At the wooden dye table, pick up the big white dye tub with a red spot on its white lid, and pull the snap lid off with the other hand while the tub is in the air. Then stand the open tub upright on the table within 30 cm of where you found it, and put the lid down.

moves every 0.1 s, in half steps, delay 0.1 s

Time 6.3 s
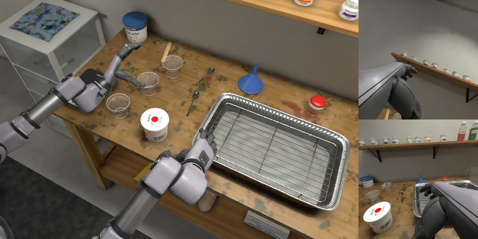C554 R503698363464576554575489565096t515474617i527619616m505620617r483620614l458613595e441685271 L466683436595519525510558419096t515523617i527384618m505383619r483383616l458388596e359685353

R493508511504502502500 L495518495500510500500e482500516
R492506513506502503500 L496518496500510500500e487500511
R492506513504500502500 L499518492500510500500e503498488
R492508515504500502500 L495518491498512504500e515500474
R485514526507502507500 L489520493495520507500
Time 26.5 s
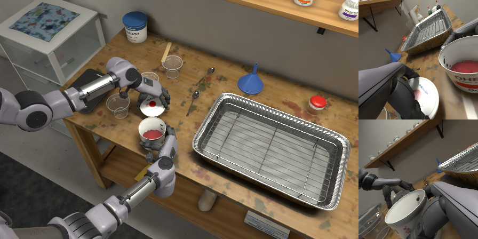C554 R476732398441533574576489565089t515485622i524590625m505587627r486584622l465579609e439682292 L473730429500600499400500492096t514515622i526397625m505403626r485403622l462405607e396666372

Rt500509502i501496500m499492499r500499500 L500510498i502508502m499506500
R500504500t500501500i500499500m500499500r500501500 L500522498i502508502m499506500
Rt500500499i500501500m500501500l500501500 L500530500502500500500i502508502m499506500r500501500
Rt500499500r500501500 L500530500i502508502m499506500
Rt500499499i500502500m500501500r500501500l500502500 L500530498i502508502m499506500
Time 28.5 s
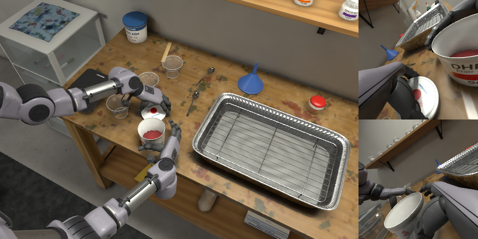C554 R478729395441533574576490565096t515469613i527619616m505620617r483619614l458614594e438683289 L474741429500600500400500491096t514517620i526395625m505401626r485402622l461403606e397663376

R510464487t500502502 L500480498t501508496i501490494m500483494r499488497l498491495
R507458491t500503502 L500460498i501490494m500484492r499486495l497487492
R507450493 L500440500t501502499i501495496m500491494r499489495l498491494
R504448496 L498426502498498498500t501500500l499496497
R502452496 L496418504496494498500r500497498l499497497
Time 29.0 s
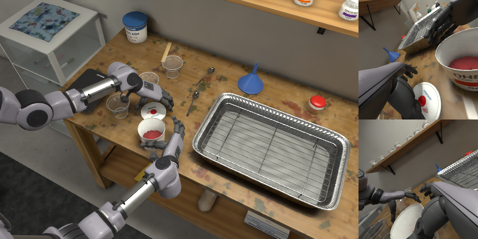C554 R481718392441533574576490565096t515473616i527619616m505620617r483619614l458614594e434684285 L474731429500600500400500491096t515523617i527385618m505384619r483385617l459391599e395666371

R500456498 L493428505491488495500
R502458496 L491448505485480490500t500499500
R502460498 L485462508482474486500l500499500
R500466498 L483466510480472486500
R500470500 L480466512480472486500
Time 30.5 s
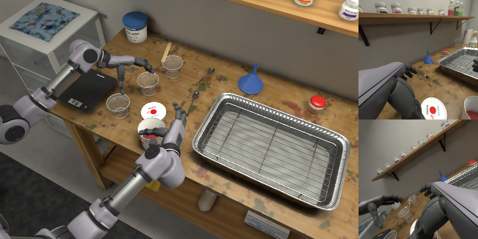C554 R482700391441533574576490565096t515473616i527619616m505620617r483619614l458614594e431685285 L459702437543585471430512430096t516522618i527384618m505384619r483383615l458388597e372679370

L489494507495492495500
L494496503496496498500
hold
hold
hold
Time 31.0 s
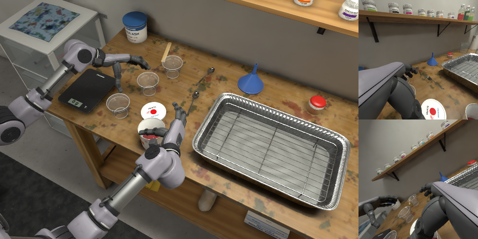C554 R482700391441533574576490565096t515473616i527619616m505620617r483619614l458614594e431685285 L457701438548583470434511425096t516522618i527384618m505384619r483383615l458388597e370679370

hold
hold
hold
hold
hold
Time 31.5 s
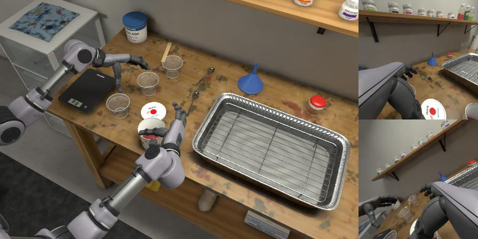C554 R482700391441533574576490565096t515473616i527619616m505620617r483619614l458614594e431685285 L457701438548583470434511426096t516522618i527384618m505384619r483383615l458388597e370679370

hold
hold
hold
hold
hold
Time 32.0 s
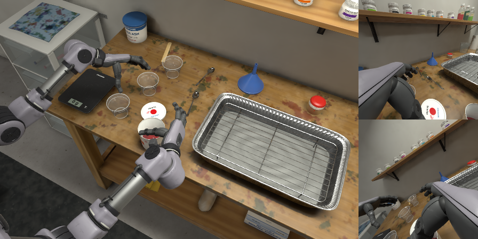C554 R482700391441533574576490565096t515473616i527619616m505620617r483619614l458614594e431685285 L457701438548583470434511426096t516522618i527384618m505384619r483383615l458388597e370679370

done
